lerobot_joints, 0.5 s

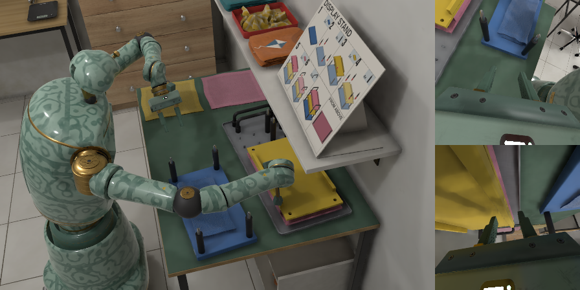R joints 104 37 -82 51 -84 98 -117, 695 -230 79, -1 69 -73, -99 -9 -7, 44. L joints 114 46 -80 138 108 -69 39, 425 30 157, 14 -63 -77, -97 -24 1, 48. Torso joints 125. Base. Camera 364 -1288 1237, 12 73 -67, 97 -22 -7
{"right_j1.pos": 104.0, "right_j2.pos": 37.5, "right_j3.pos": -81.6, "right_j4.pos": 50.8, "right_j5.pos": -84.1, "right_j6.pos": 98.3, "right_j7.pos": -117.1, "right_grip.pos": 40, "left_j1.pos": 113.8, "left_j2.pos": 46.1, "left_j3.pos": -79.7, "left_j4.pos": 138.4, "left_j5.pos": 107.7, "left_j6.pos": -68.6, "left_j7.pos": 38.6, "left_grip.pos": 44, "t1.pos": 125.1, "forward.pos": 0.0, "left.pos": 0.0, "turn_left.pos": 0.0}

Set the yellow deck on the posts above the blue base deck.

{"right_j1.pos": 104.3, "right_j2.pos": 34.3, "right_j3.pos": -83.4, "right_j4.pos": 44.7, "right_j5.pos": -84.4, "right_j6.pos": 102.3, "right_j7.pos": -120.0, "right_grip.pos": 40, "left_j1.pos": 103.9, "left_j2.pos": 61.9, "left_j3.pos": -74.4, "left_j4.pos": 136.9, "left_j5.pos": 116.0, "left_j6.pos": -62.2, "left_j7.pos": 11.3, "left_grip.pos": 49, "t1.pos": 125.1, "forward.pos": -0.1, "left.pos": -0.1, "turn_left.pos": 0.0}
